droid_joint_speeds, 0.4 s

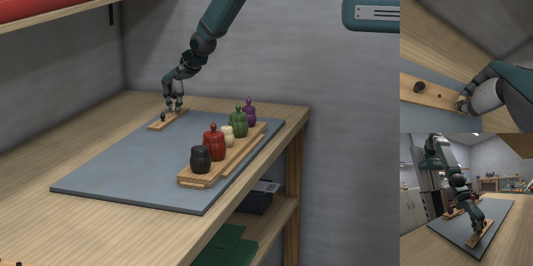R joints 23 93 48 1 0, 708 -259 46, 0 0 -100, 92 -39 0, 3, tips 15 33 125, 16 60 126, 6 44 74. Torso joints 844. Base. Camera -90 1494 623, 36 -88 -33, -93 -37 -2

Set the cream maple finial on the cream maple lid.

[0.00, -0.05, 0.07, -0.01, 0.00, 1.00, 0.002, 0.015, -0.007, 0.000, -0.012, -0.007, 0.000, 0.000, -0.007, 0.000, 0.000, 0.000, 0.000]
